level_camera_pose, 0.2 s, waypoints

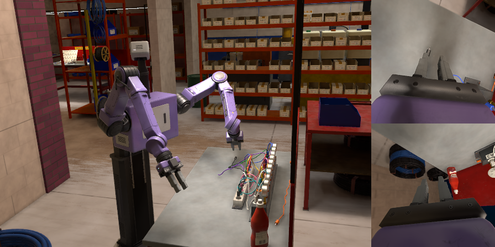R -49 672 1355, 46 73 -50, 74 0 67, 27. L 264 775 2054, 17 85 50, 98 -9 -17, 27. Base. Camera 859, -1 29 96, 100 5 0
R488668589546573450574500567027 L566694764517585550598491483027 B500500500

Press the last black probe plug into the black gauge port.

L566700769518578560597498474027
